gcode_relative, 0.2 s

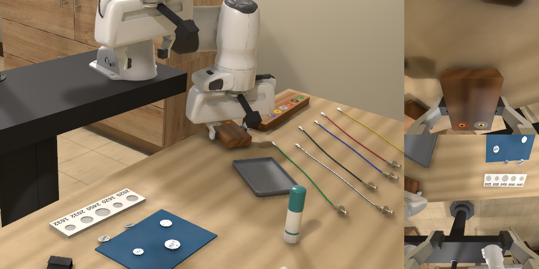R 636 -177 242, 0 0 -100, 0 -100 0, 80. L 639 88 21, 0 0 -100, -42 -91 0, 60. Camera 1353 -901 560, -57 71 -41, 76 65 7

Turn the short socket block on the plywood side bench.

T2 G91 G1 X1.1 Y-3.3 Z-0.3 A-0.1 B0.0 C15.5 S56.1
